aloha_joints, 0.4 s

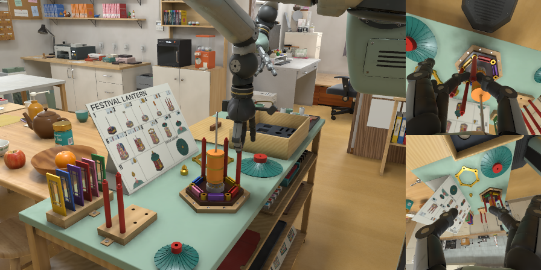R joints 124 76 -124 97 -70 32 -50, 503 -395 1127, 11 48 -87, -97 24 1, 59, tips 0 -39 145, 23 102 130, 0 37 146, -23 102 129. L joints 97 3 -114 109 -64 -2 112, 388 -44 966, 1 -4 -100, -14 99 -4, 7, tips 0 13 143, 23 -78 145, 0 -12 145, -23 -80 144. Torso joints 849. Base. Camera 78 792 1310, 43 -84 -33, -89 -46 1
[1.690, 0.060, -1.982, 1.903, -1.109, -0.037, 1.951, 0.05, 0.000, 0.013, 0.143, 0.023, -0.078, 0.145, 0.000, -0.012, 0.145, -0.023, -0.080, 0.144, 2.159, 1.322, -2.162, 1.698, -1.217, 0.558, -0.876, 0.47, 0.000, -0.039, 0.145, 0.023, 0.102, 0.130, 0.000, 0.037, 0.146, -0.023, 0.102, 0.129, 0.849, 0.000, 0.000, 0.000]

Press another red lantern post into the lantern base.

[1.661, 0.051, -2.001, 1.877, -1.095, -0.058, 1.933, 0.00, 0.000, -0.012, 0.129, 0.023, -0.078, 0.146, 0.000, 0.026, 0.120, -0.023, -0.080, 0.145, 2.157, 1.319, -2.163, 1.694, -1.215, 0.560, -0.877, 0.47, 0.000, -0.039, 0.145, 0.023, 0.102, 0.130, 0.000, 0.037, 0.146, -0.023, 0.102, 0.130, 0.849, 0.000, 0.000, -0.001]
